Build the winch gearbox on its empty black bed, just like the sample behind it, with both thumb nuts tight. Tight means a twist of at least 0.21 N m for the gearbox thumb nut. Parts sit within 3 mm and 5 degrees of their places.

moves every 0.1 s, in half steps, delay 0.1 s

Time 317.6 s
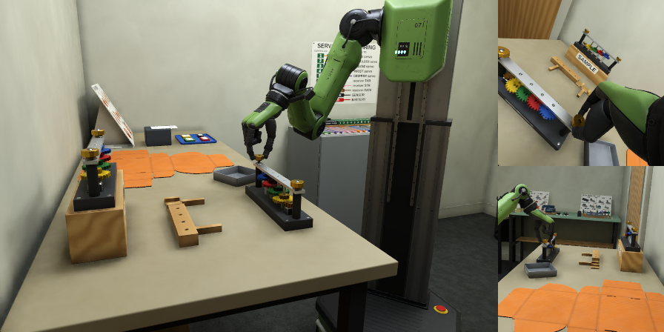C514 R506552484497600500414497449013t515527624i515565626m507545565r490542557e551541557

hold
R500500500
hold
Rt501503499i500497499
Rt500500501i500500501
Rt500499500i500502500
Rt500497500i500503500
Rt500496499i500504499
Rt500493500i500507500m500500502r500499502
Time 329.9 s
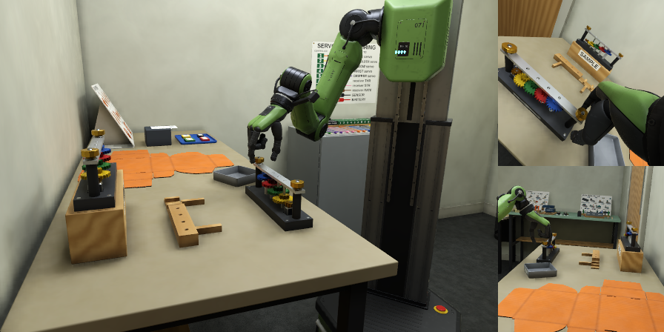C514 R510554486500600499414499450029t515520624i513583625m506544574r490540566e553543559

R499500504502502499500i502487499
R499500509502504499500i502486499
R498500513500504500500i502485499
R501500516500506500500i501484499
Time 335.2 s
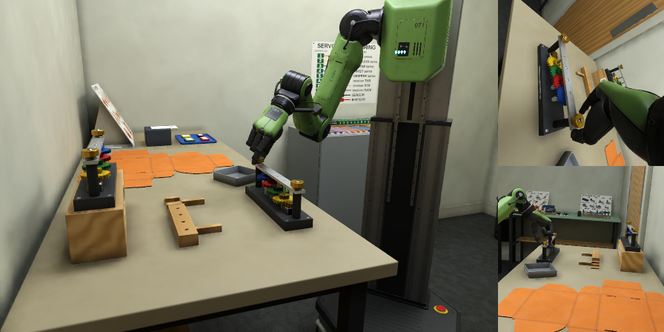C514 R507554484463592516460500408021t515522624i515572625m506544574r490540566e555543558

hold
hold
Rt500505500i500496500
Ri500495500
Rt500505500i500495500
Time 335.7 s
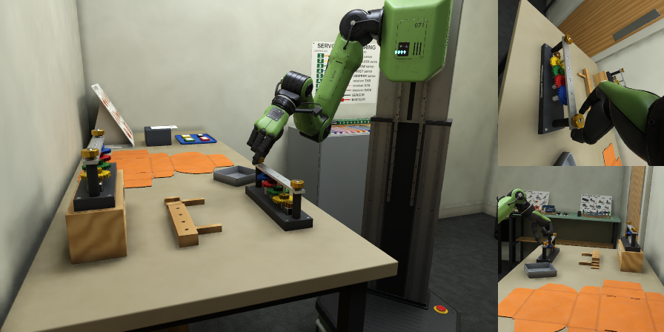C514 R507554483462591516461500408018t515524624i515570625m506544574r490540566e556544558

Rt500504500i500495500
Rt500504500i500495500
Rt500499500i500495500
Rt500507498i501492498m500500499
Rt501522493i503479492m500500497r500500497
Rt504535486i506468485
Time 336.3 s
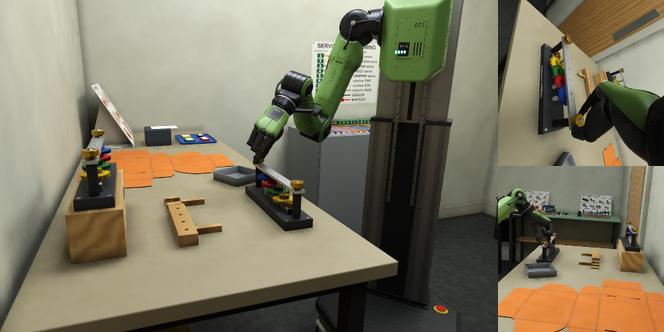C514 R507554483462591516461500408012t515527624i515564626m506544574r490540566e556544558

Rt504537484i507466483m500500497r500500497
Ri507465483m500500497r500500497
Rm500500497
Rm500500497r500500497
Ri507465482m500500497r500501497
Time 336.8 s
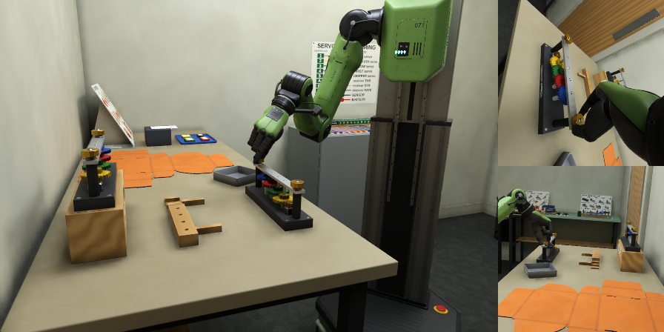C514 R507554483462591516461500408009t516529624i515564625m506544569r490540561e556544558

R502500499499502498500
R499500498495512493500m500500497r500501497
R497498499493522486500
R497498499492528482500m500500497r500501498
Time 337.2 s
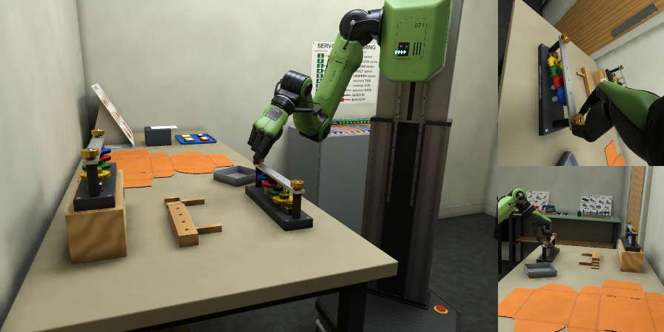C514 R507554483466593516456500410009t515529624i515564625m507544566r490541557e556543558

R496498499490532482500
R496498501488532483500
R496498501488532485500t507537483i506466483m500501499r500501500
R497498503487532486500
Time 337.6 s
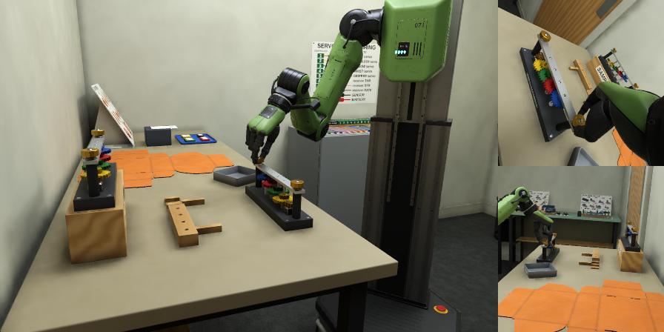C514 R507554483482597514437500422009t511529624i516563625m507544563r490542556e553542555

R495498504487534486500
R495498504487534486500t512537483
R495498504485534486500
R498498505483532489500
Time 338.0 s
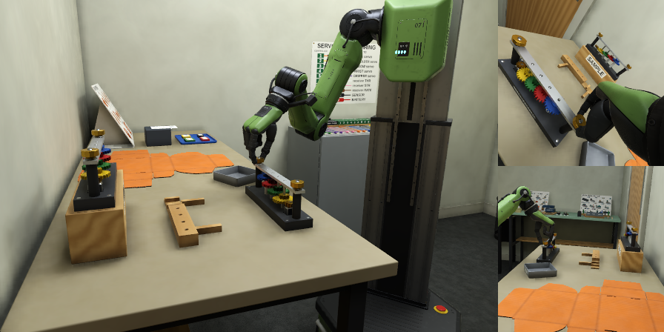C514 R506554483495600507420500440009t507530623i517562625m507545563r490543556e552542555

R498498507483532489500t517537483
R498498507484532491500
R498498507484530491500
R498498507482528491500t519537483
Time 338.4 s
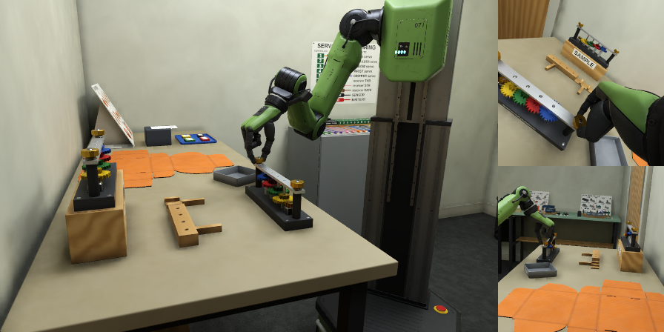C514 R506554483502600494409500459008t506530623i518562625m507545563r490543556e551541557

R498500507481526494500
R500500506481526494500t521537482
R500500506481524494500
R500500506482522496500
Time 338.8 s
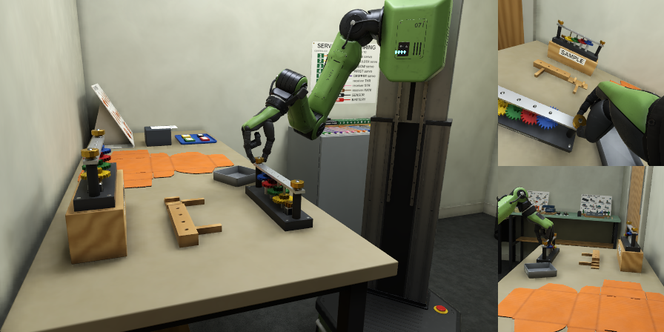C514 R506554483505598480403500477008t507531623i518563625m507545563r490543556e551542561

R500500506480520496500t522537482i505467483
R500500506480518496500
R500500506480516498500
R498500507489510498500
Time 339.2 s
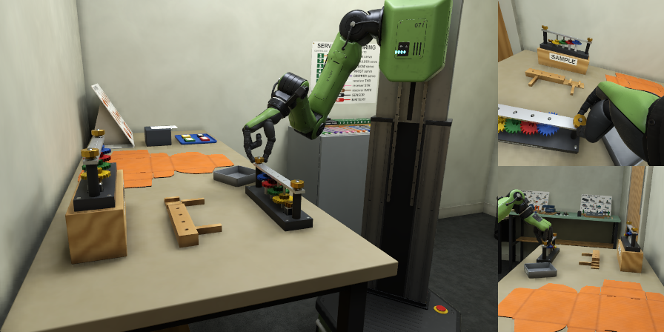C514 R507554484504594465401500489008t507531623i516564625m507545563r490543556e552542566

hold
Rt522536483i506466484
R499500503500502500500
hold
Rt516528489i504473489
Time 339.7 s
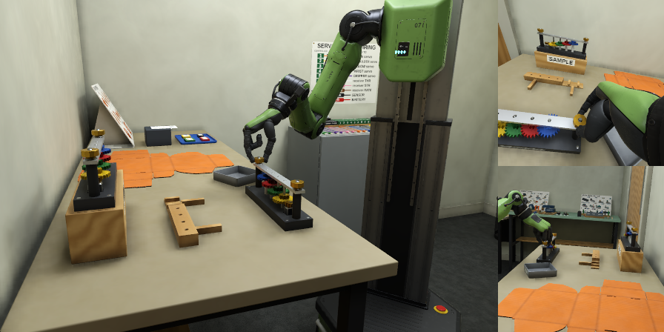C514 R507554484503592462400500492009t508531623i516564626m507545563r490543556e553542568

Rt506510498i501490497
Rt500499500i501500500
Rt500498500i501502500
Rt501497500i500502500
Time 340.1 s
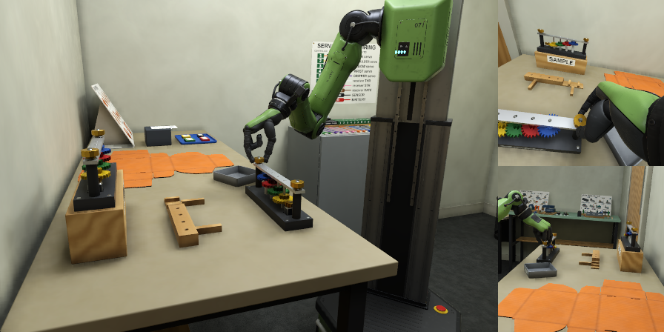C514 R507554484503592462400500492010t507530623i516566626m507545563r490543556e553542568

Rt501496500i500503500
Rt504491500i499507499m500499505r500498504
Rt505494501i499505500m500498507r500497506
Rt505497501i499502500m500498507r500498507
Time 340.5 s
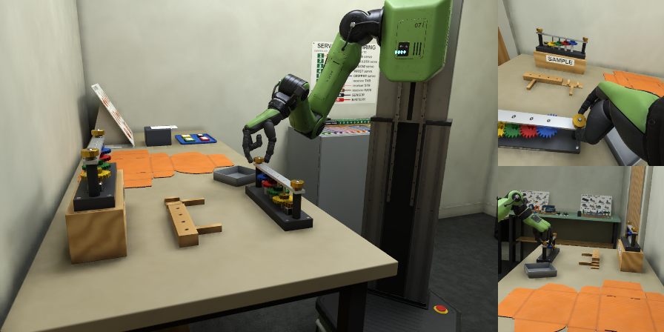C514 R506554484503592462400500492018t509525623i516570626m507545564r490542557e552542568

Rm500500506r500499505
Ri500498500m500500505r500500504
Rt501500500
Rt501500500
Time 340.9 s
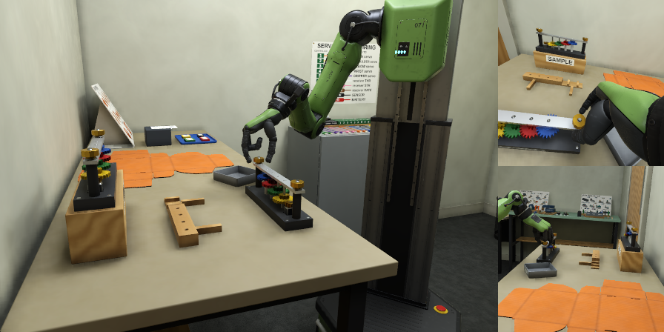C514 R506554484503592462400500492021t514522624i515572626m507543573r490540565e552542568

hold
R500500500503498501500
R499498498513490502500
R501498496524482502500
R500498494529474505500
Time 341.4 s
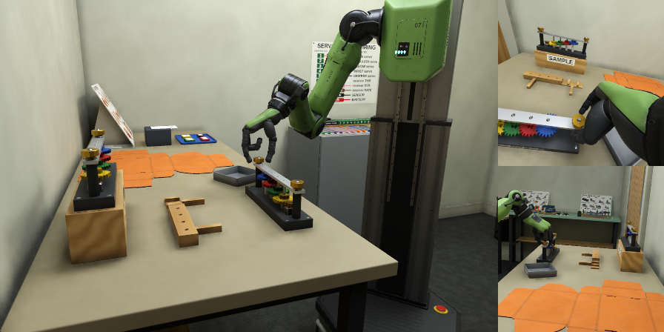C514 R506554484503594466401500490021t515521624i515572626m507543574r490540566e552542567

R500498494530468507500
R500498494530462508500
R502500493529458511500
R502500495530454513500
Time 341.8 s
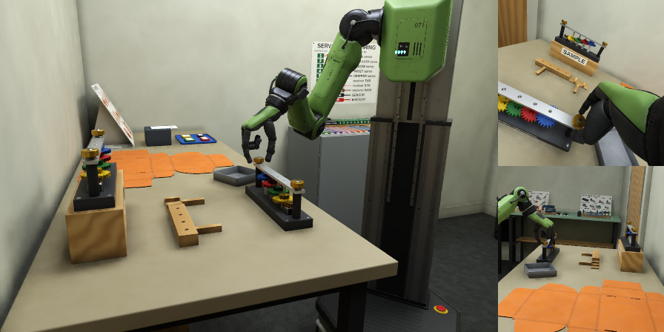C514 R506554484504599488405500468021t515521624i515572626m507543574r490540566e551541559

R504500494529452515500
R504498494526450519500
R505500496524448519500
R506502498522448522500
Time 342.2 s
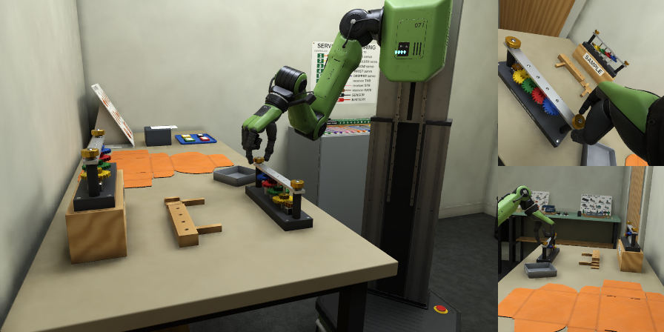C514 R506554483493599508422500437021t515521624i515572626m507543574r490540566e552541555

R508502497519448525500
R508502499517450526500
R506502500513456525500
R504502501508472516500
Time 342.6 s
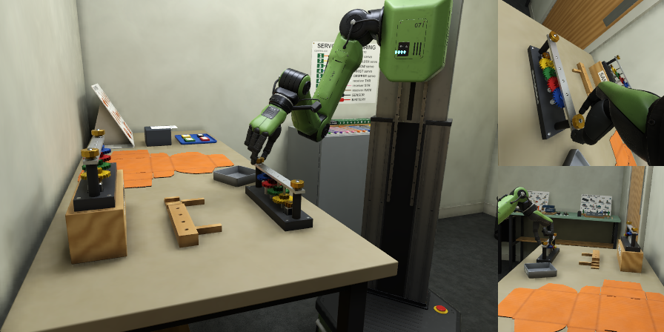C514 R507554483471594516450500413021t515521624i515572626m507543574r490540566e555543556

R502500499
hold
hold
hold
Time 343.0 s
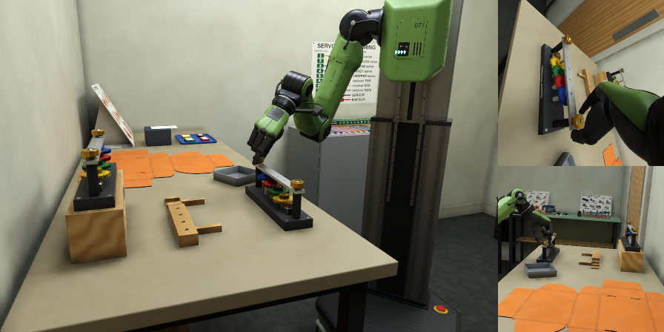C514 R507554483462591516461500408021t515521624i515572626m507543574r490540566e556544558

R500500500500500500500t501504500i500495500
Rt501505500i500494500
Ri500494500
Rt500504500i500494500
Rt500504500i500494500
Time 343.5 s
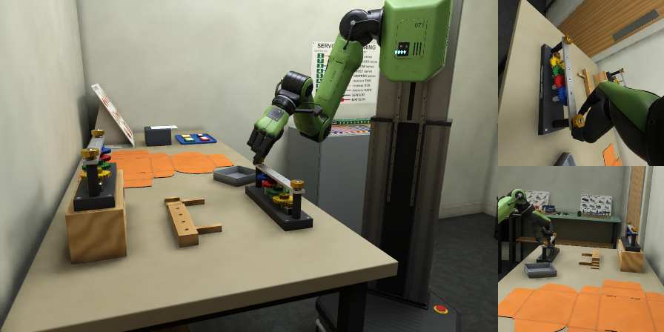C514 R507554483462591516461500408013t515526624i515566626m507543574r490540566e556544558

Rt500501500i500497499
Rt501514496i502484494m500500499r500500499
Rt502527490i505471487m500500497r500500497
Rt504536484i507464482
Rm500500497r500500497
Ri506464482m500500497r500500497
Rm500500497
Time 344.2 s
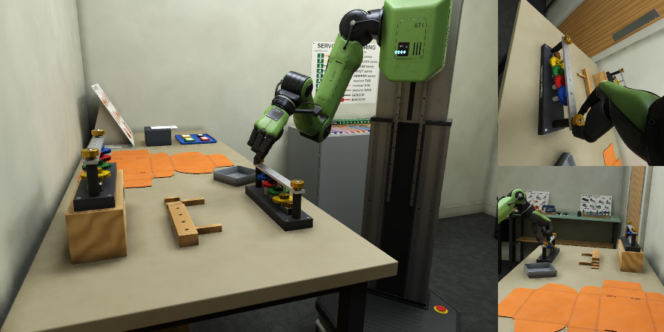C514 R507554483462591516461500408009t515529624i516563625m507543571r490540563e556544558

R500498500499502498500m500500497r500500497
R498498501497512492500
R496498501493522487500t505535484m500500497r500501497
R496496501492528484500
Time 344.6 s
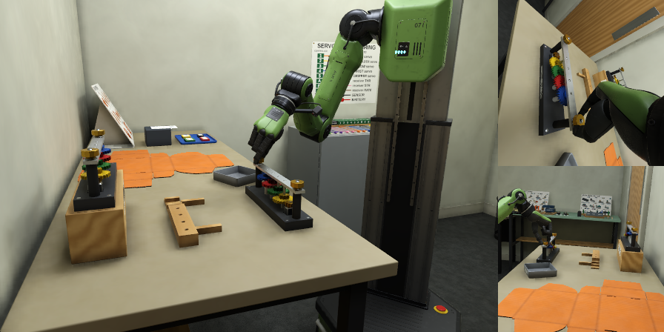C514 R507554483465592516459500409009t514529624i515563625m507543567r490540559e556543558

R496496501490530484500t507535484m500500497r500501498
R494496502490530484500
R495496504490530484500t510536484m500501498r500501499
R495496504488532485500
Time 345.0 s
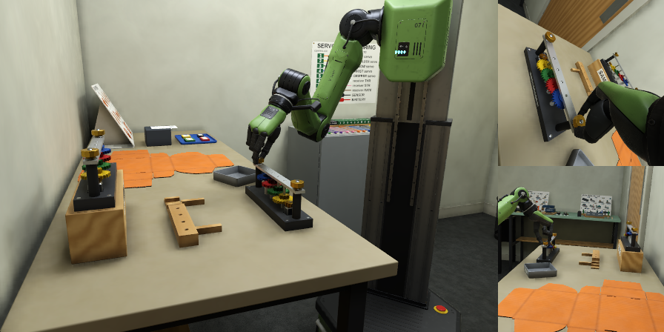C514 R507554483479597515441499419010t510528624i516562625m507543564r490542557e554542555

R496496506487532486500
R496496508487532488500t515537484i506466483m500501499r500501499
R496498508487532488500
R496498508487532488500t518537484
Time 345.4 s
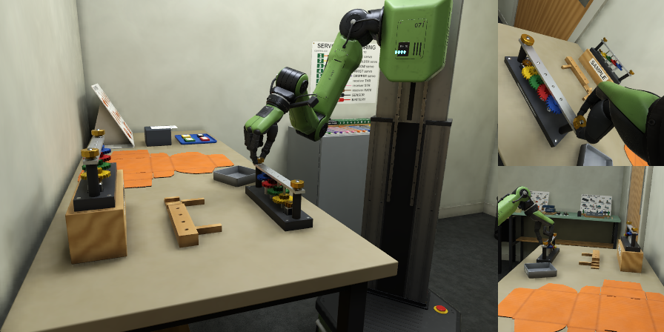C514 R507554483491599509425499434010t506528623i517562625m507545563r490543556e552542555

R496498508485532488500
R499496504485532488500t518536483
R503496501486528490500
R504496499490516495500
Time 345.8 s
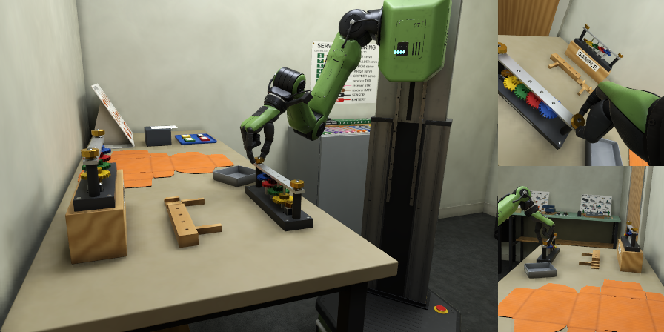C514 R506554484500600499412500453008t508530623i516562625m507545562r490543555e551541557

Rt520535484
hold
hold
R503498497500500500500t522535483i507467483
hold
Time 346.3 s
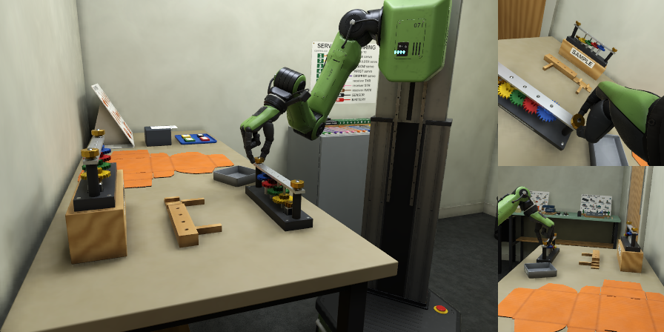C514 R506554484502600495409500459008t507531623i516562625m507545562r490543555e551541558

R503498497
hold
Rt515522492i504479492
Rt503504499i501496499
Rt500499500i500501500
Rt501498500i499502500
R502500499t502497500i499503500
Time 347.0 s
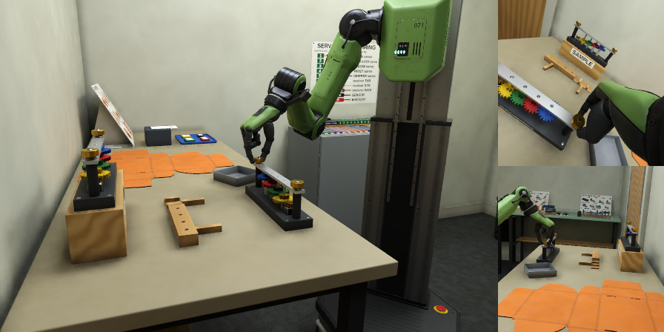C514 R506554484502600495409499459010t506529623i516564626m507545562r490543555e551541558

Rt503495500i499505499m500499502r500499502
Rt506493501i500507500m500499506r500499505
Rt506495501i500505500m499500507r500499505
Rt505498501m499500506r500499505
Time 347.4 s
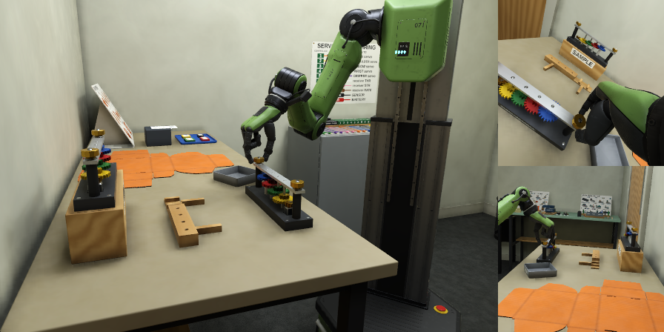C514 R506554484502600495409499459018t509523623i515569625m507544565r490542557e551541558

Rt503500501m500500505r500499505
R500498500500500500500m500499504r500499505
Rm500499503
Rm500500502
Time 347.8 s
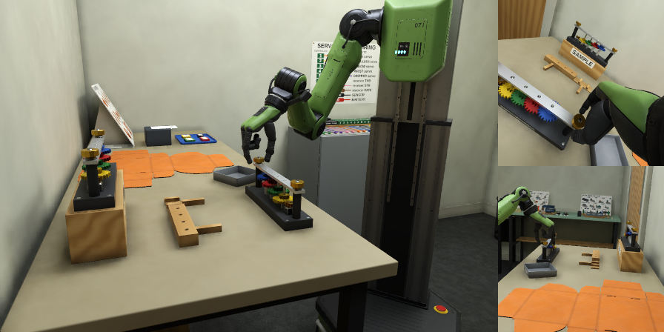C514 R506554484502600495409500459022t514521624i515572625m506544572r490541564e551541558

hold
R501500497505492502500
R502500495515474507500
R506498494524456513500
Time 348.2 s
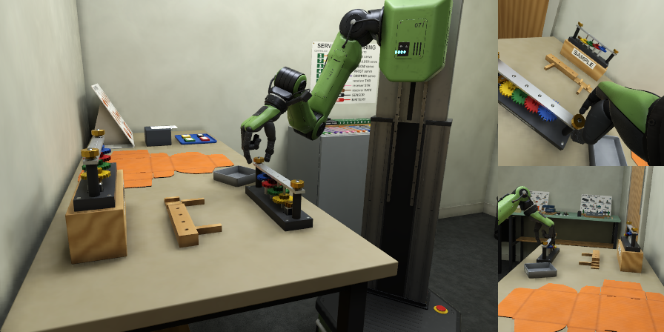C514 R506554484501600497411500455021t514521624i515572625m506544574r490541566e551541557

R508498493526448519500
R507500495524446521500
R506502498523446524500
R506502498519448525500
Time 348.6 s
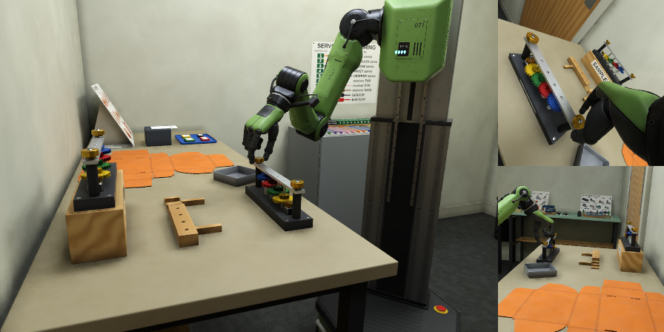C514 R507554483485598513433500425021t514521624i515572625m506544574r490541566e552542555

R508502499518450528500
R508502499513458525500
R504502501507478514500
R502500499501494504500
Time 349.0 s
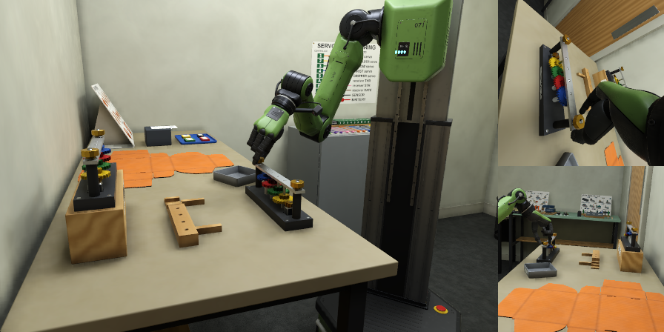C514 R507554483463591516461500408021t514521624i515572625m506544574r490541566e556544558

hold
hold
R500500500t501506500i500495500
hold
Ri500495500
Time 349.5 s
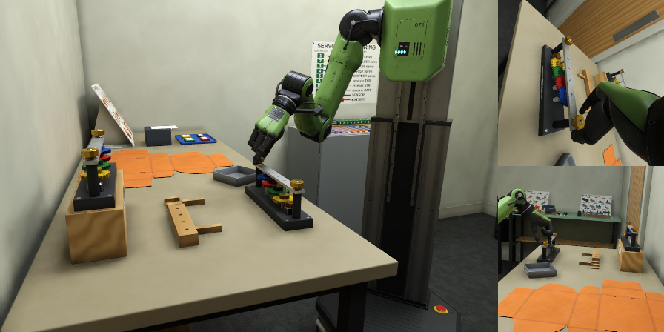C514 R507554483462591515462500408020t515523625i515571625m506544574r490541566e556544558

Rt500505500i500495500
Rt500499500i500495500
Rt500499500i500495500
Rt500506499i500495499
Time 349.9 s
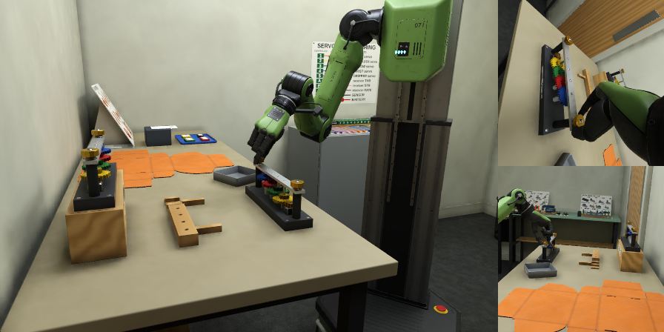C514 R507554483462591515462500408014t515525625i515565626m506544574r490541566e556544558

Rt502521494i503482493m500500498r500500498
Rt504534487i506470486m500500497r500500497
Rt504538483i507466482m500500497
Rm500500497r500500497
Ri507466483m500500497r500500497
Rm500500497
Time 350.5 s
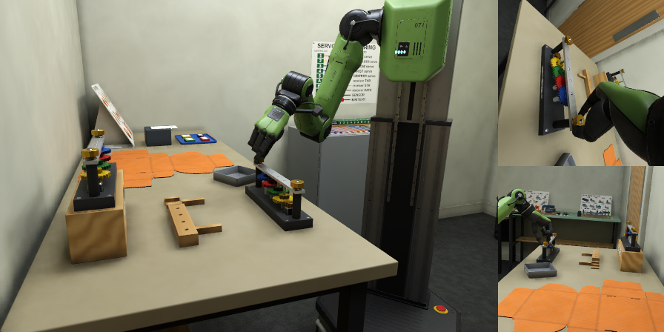C514 R507554483462591515462500408010t514529624i515563625m507544571r490541562e556544558

Rm500500497r500500497
R498498501499504498500
R497498499497514491500t506537483m500500497r500501497
R496498499493524486500
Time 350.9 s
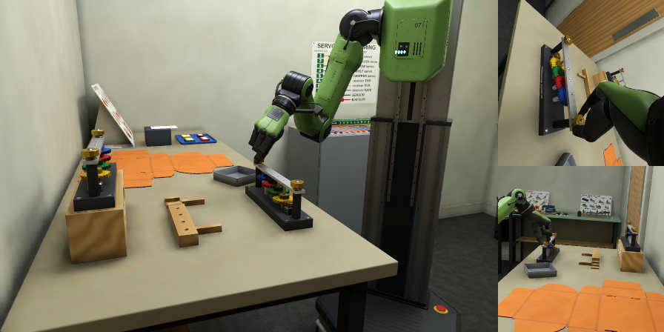C514 R507554483464592516460500408010t514529624i515563625m507544567r490541558e556544558

R494498502490530484500m500500497r500501498
R494498502490532484500
R494498502490532484500
R495498504490532484500t510538483m500501499r500501499
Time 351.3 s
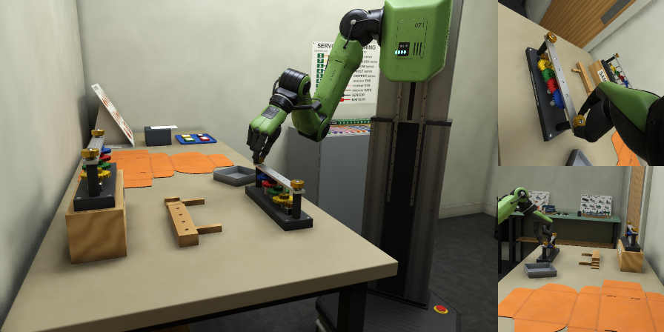C514 R507554483478596515442499419010t510528624i516563625m507544563r490542556e554543556

R493498505489532487500
R493498505489532487500t514538483
R494498506487532488500
R494498508487532488500
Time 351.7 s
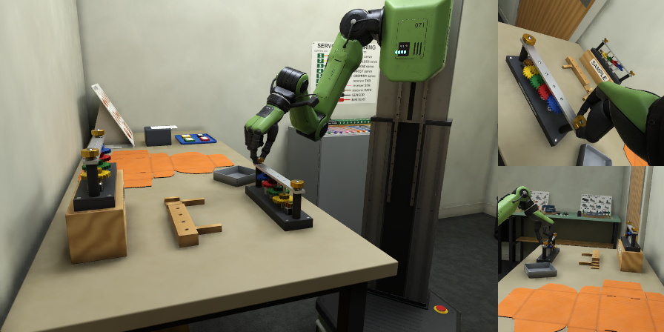C514 R507554483491599509425500433010t506529624i517562625m507545563r490543555e553542555

R494498508485532488500t519539482i505468484
R494498508485532488500
R495498510486532490500t522539482
R492500513488526491500t512537482
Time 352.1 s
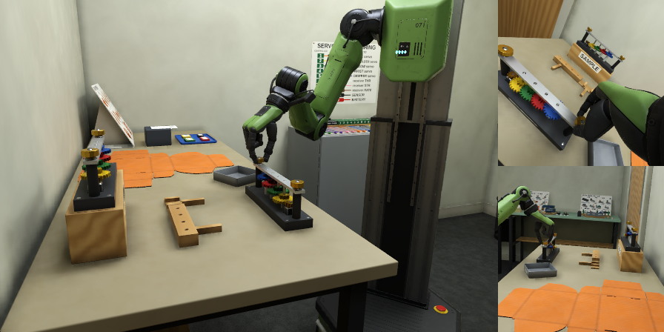C514 R507554482500600499413499451008t514530624i517561625m507545563r490543555e552542556

R493500515494516496500t500531485i505469484
Rt493508496
Rt493505498i505476486
hold
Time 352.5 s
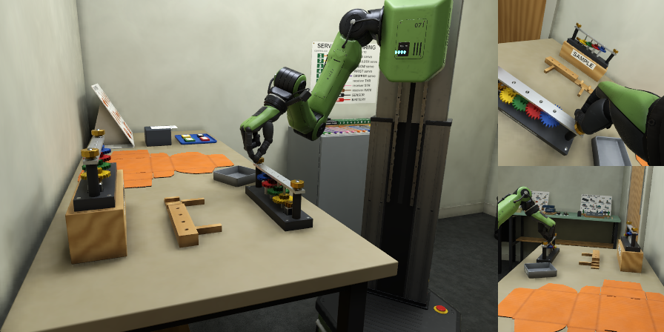C514 R506554481502600493409499459000t526556614i517554623m507545563r490543555e551541556

hold
hold
R503496508498500501500
hold
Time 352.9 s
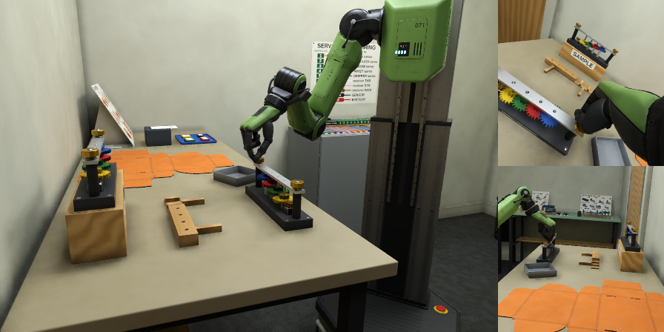C514 R506554481502600493409499459000t526556614i517554623m507545563r490543555e551541556

R503496509500500500500t494509496i505474486
Rt494509495
hold
R501498504500500500500t494506496i504477488m500501499r500501499
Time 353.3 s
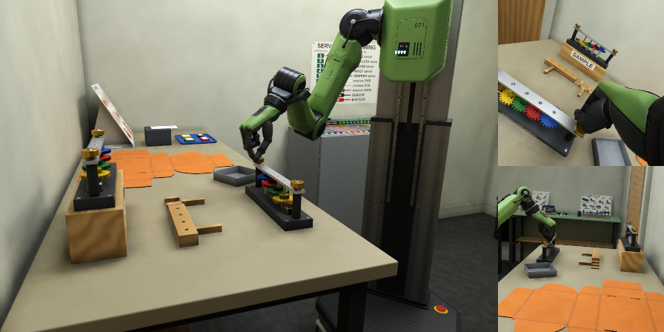C514 R506554481502600492408499460000t527556615i517553623m507545563r490543555e551541556

R501498504t493499500i502484494m500501497r500501498
Rt492492503i500492499
Rt491486505i498501502m500501498r499501498
Rt491483505i498505502m500500501r499500500
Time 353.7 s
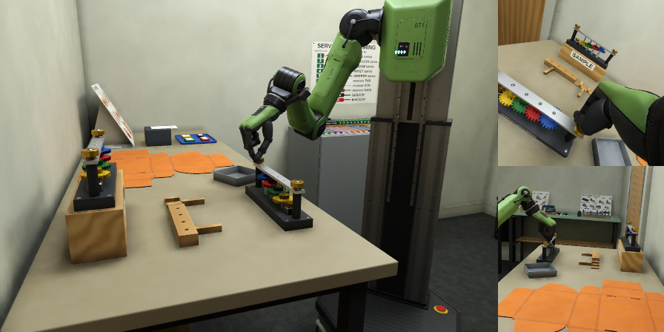C514 R505553481502600492408499460000t526551616i517552625m507546560r490544554e551541556

Ri498504502m500499504r500499503
Rt494491503i499501501m500498506r500498505
Rt494493503i499499500m500498505
R501500502500500500500t494495504i500498499m500499504r500499503
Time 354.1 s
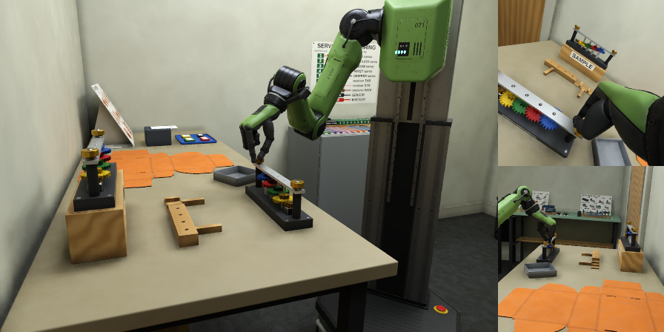C514 R505553480502600491408499460000t523543618i516557627m507545564r490542557e551541555

Ri500498499r500500502
Rt494497503i500499499
Rt494498502i499500499
R501504504
Rt494495502i499504501m499500501r500499501
Rt494487502i498511501m499500504r501499503
